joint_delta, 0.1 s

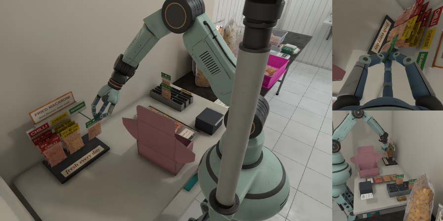R joints -8 32 103 59 39 -43, 536 214 224, 17 58 -80, 98 1 21, 0, tips 0 -9 147, 6 5 146, -7 5 145. Torso joints 319. Base. Camera -147 589 837, 49 -61 -62, -77 -64 1

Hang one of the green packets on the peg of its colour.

R501500498497501502499t500510495i491493494m508495495 B500500500
